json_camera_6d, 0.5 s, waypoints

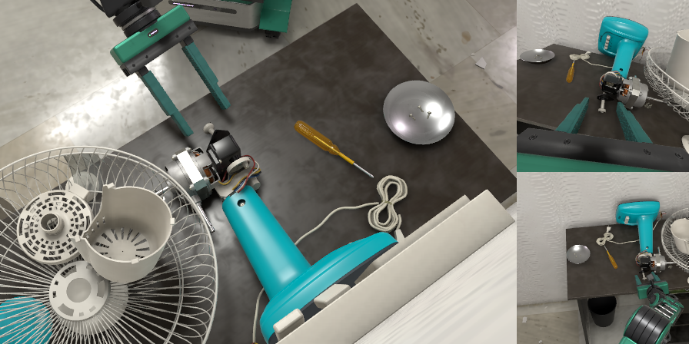R -89 -93 950, 54 80 27, -76 60 -25, 66. Camera 901, 0 -35 -94
{"arm": {"position": [-0.089, -0.093, 0.950], "rotation": [0.364, 0.069, -0.929, -0.762, 0.595, -0.255], "gripper": 0.066}}

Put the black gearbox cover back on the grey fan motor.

{"arm": {"position": [-0.085, -0.079, 0.966], "rotation": [0.347, 0.076, -0.935, -0.755, 0.614, -0.230], "gripper": 0.036}}
